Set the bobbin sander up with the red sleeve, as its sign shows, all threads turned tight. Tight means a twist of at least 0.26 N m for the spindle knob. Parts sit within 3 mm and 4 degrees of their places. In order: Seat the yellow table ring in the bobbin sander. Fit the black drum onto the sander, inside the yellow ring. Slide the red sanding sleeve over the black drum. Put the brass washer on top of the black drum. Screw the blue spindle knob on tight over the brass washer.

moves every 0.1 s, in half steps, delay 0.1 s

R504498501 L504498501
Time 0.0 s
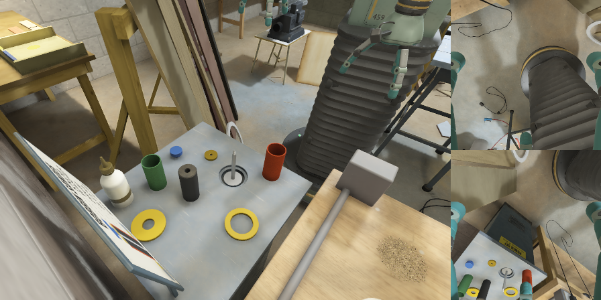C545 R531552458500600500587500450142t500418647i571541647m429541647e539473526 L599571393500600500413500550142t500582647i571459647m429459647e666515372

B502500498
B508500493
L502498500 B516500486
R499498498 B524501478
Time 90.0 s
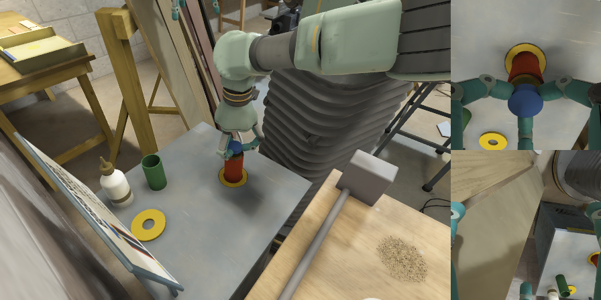C545 R473552466500600500548500412142t500418647i571541647m429541647e515474520 L506603356500600500600500498030t500523631i521489631m480488631e552516311

Lt500501500i500499500m499500500
Lt500502500i501499500m498499500
Lt500503499i502499499m498499499
Lt500506500i505497500m495497500
Lt500506500i505497500m495497500
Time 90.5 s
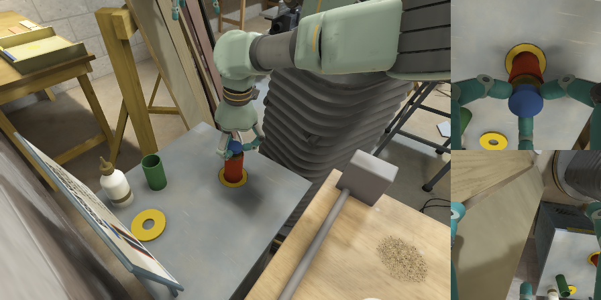C545 R473552466500600500548500412142t500418647i571541647m429541647e515474520 L506603356500600500600500497037t500527631i523488632m477487631e552516311

Lt500504501i503497501m496498501
hold
hold
L502496499500478500500
L502496499500434500500
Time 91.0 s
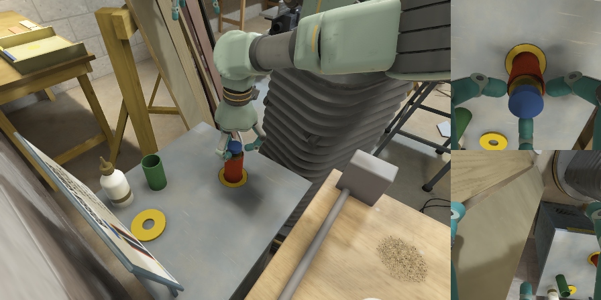C545 R473552466500600500548500412142t500418647i571541647m429541647e515474520 L506603356500600500600500497047t500532632i527484632m473484632e552516311

L502496500500392500500
L502496500500362502500
L502496500500350502500
L502496499500346502500
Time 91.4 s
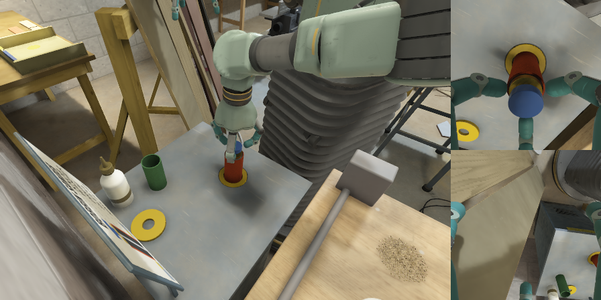C545 R473552466500600500548500412142t500418647i571541647m429541647e515474520 L506602356500600500587500549047t500532632i527484632m473484632e552518310

L504496499500346500500
L502496499500346500500
L502496499500344500500t500493500i494504500m506504500
L502496500500344500500t500489500i490506500m510506500
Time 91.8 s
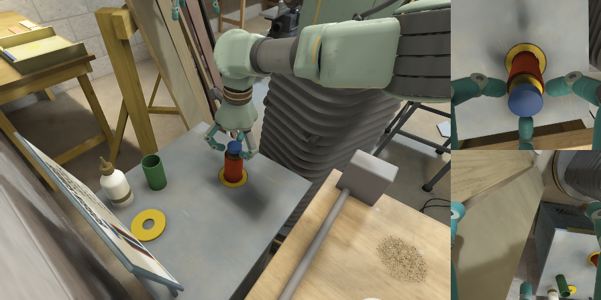C545 R473552466500600500548500412142t500418647i571541647m429541647e515474520 L506602356500600500523500597046t500532632i527484633m473485632e553521308

L502496500500366500500t500493500
L504496501500410500500t500496500i498501500m502501500
Lt500497497i492502495m506505495
L504498501500482500500t500490494i484506489m514511489
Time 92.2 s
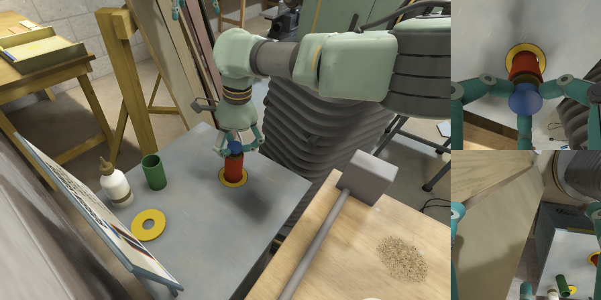C545 R473552466500600500548500412142t500418647i571541647m429541647e515474520 L506602356500600500458500591033t500524633i522490634m479486634e553524307

Lt500486490i477509483m520515483
Lt500486492m518514485
Lt500487492i477508485
L502496499500508502500t500485491i475509482m520516483
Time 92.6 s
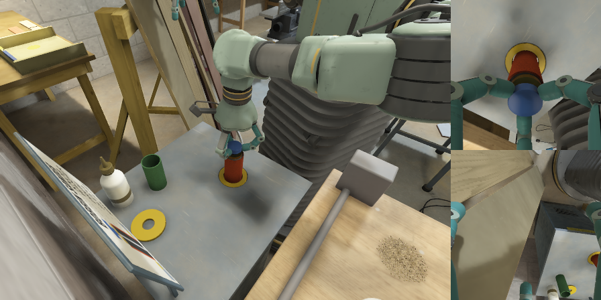C545 R473552466500600500548500412142t500418647i571541647m429541647e515474520 L506602356500600500454500589031t500523632i522490632m481487632e553525307

L502496499500526502500t500485490i474509481
L502496499500544500500m520516482
L504496501500556500500m521516482
L504496501500562500500
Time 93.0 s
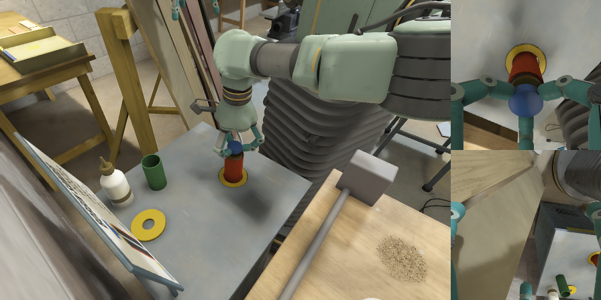C545 R473552466500600500548500412142t500418647i571541647m429541647e515474520 L506602356500600500470500595031t500523632i519488632m478489632e553524308

L506496501500566500500t500484490i478511483m524513482
L506496501500568500500
L506496501500568500500
L506496500500562500500i481516483m527508482
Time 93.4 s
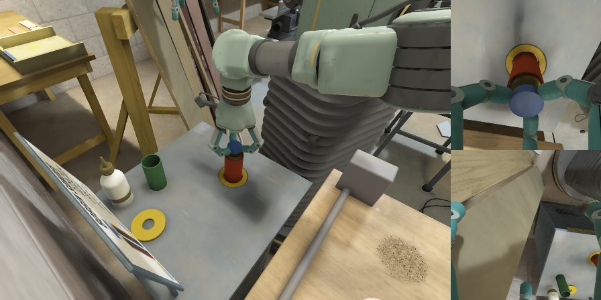C545 R473552466500600500548500412142t500418647i571541647m429541647e515474520 L506602356500600500504500600032t500523632i516484632m475494632e553522308

L506496500500550502500i483519483m528506482
L506496500500538502500
L504496499500530502500i485522483m529502482
L504496499500526500500t500485490i485523483m529501482
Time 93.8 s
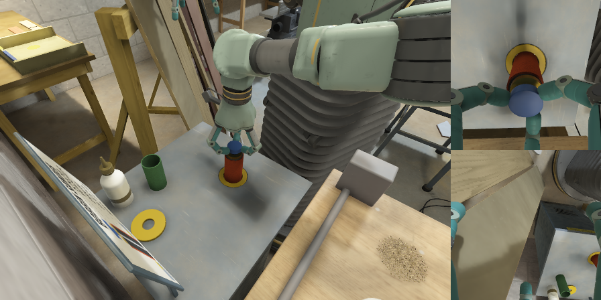C545 R473552466500600500548500412142t500418647i571541647m429541647e515474520 L506602356500600500526500597032t500523632i515482632m475496632e553521308

L504496499500526500500t500485491i486523483m529500483
L504496499500526500500t500486491i487524483m529499483
L504496499500526500500
L504496499500526500500i487525483m529497483
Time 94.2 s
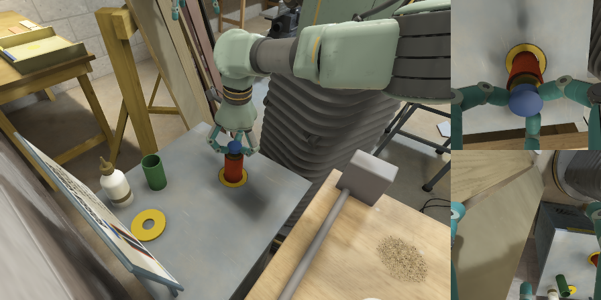C545 R473552466500600500548500412142t500418647i571541647m429541647e515474520 L506602356500600500537500593032t500523632i516482632m476496632e553520309

L502498499500500500500
Li488526483m529496484
hold
hold
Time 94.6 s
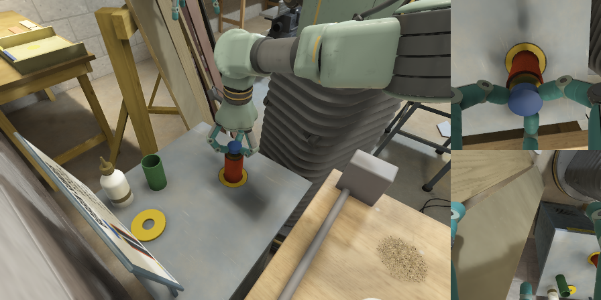C545 R473552466500600500548500412142t500418647i571541647m429541647e515474520 L507602356500600500536500593031t500523632i518483632m478493632e553520309

Li486526482m527498484
Li486525483m526499485
Lt500493496i492513493m513500494
Lt500501500i499500500m500501500
Lt500502500i501499500m498500500
Lt500503500i503498500m498499500
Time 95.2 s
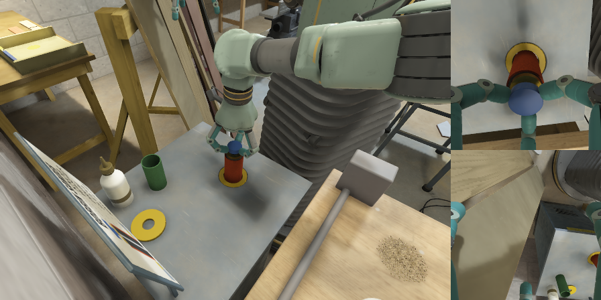C545 R473552466500600500548500412142t500418647i571541647m429541647e515474520 L506602356500600500536500593033t500525632i518483633m477493632e553520309

Lt500503500i504499500m498497500
Lt500507501i509498502m493493502
Lt500506502i508500502m493492502
Lm496494502
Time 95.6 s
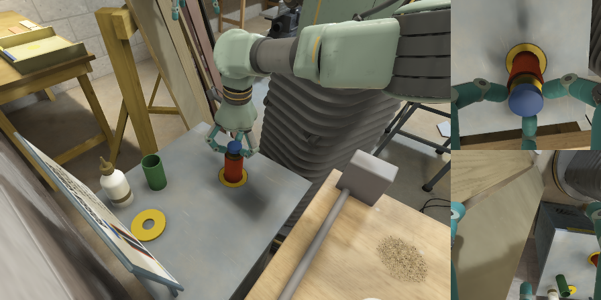C545 R473552466500600500548500412142t500418647i571541647m429541647e515474520 L506602356500600500537500593045t500530633i524481634m472488633e553520309

Lt500502501i503501500
Li502501500m501499500
L504488501i501501500
L504474501
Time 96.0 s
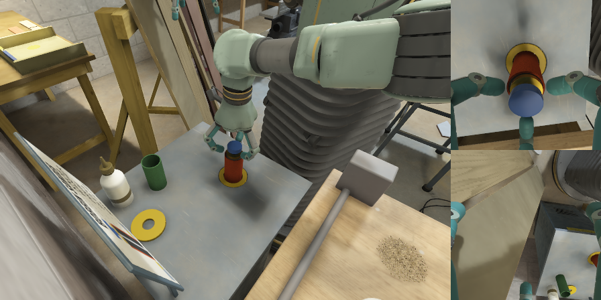C545 R473552466500600500548500412142t500418647i571541647m429541647e515474520 L506602356500600500537500593051t500533634i529483634m470483634e553520309

L501452494
L502430482
L499416454
L497412421
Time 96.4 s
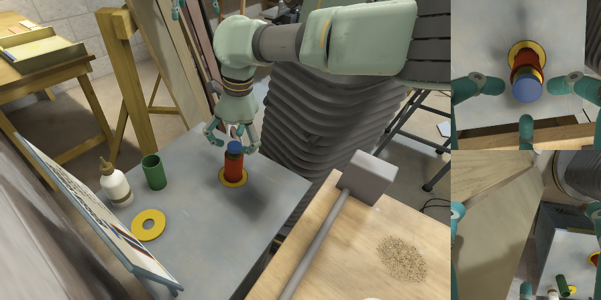C545 R473552466500600500548500412142t500418647i571541647m429541647e515474520 L506594354500600500537500593051t500534634i529483634m471483634e555515308

L497416390
L496426371
L495434365
L495444365
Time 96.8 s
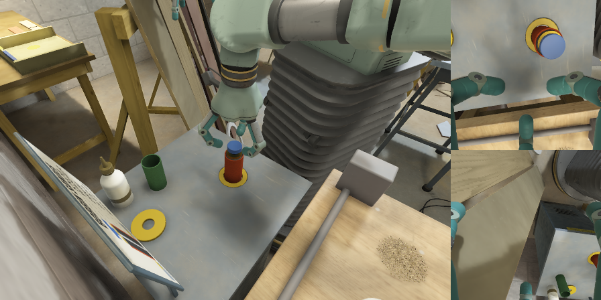C545 R473552466500600500548500412142t500418647i571541647m429541647e515474520 L505582336500600500537500593051t500534634i529483634m471483634e566508303

L497454384
L498466411500500500500
L500476444
hold
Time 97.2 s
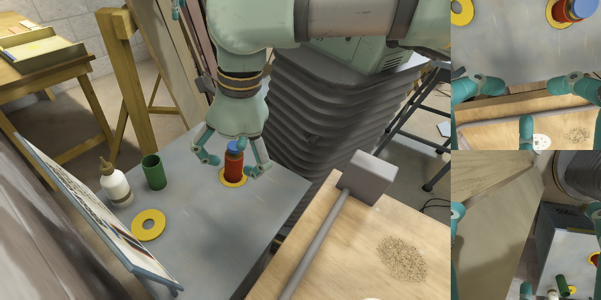C545 R473552466500600500548500412142t500418647i571541647m429541647e515474520 L504576320500600500537500593051t500534634i529483634m471483634e571506300

hold
hold
hold
hold
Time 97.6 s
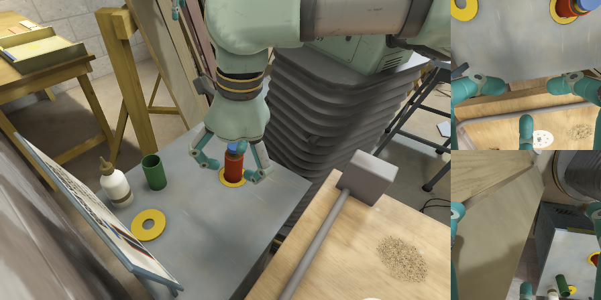C545 R473552466500600500548500412142t500418647i571541647m429541647e515474520 L504575319500600500537500593051t500534634i529483634m471483634e572506300

hold
hold
hold
hold
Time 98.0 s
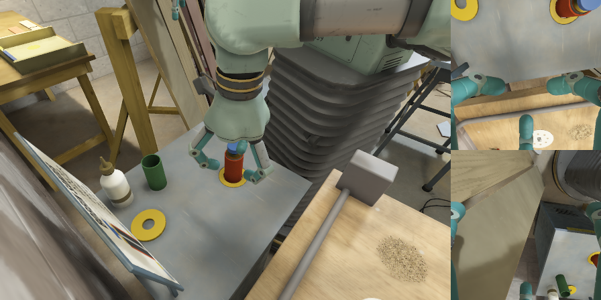C545 R473552466500600500548500412142t500418647i571541647m429541647e515474520 L504575319500600500537500593051t500534634i529483634m471483634e572506300

hold
hold
hold
hold
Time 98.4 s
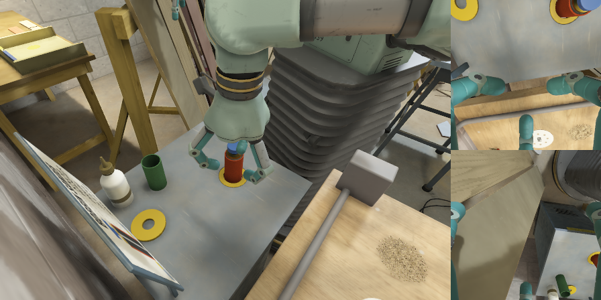C545 R473552466500600500548500412142t500418647i571541647m429541647e515474520 L504575319500600500537500593051t500534634i529483634m471483634e572506300

done
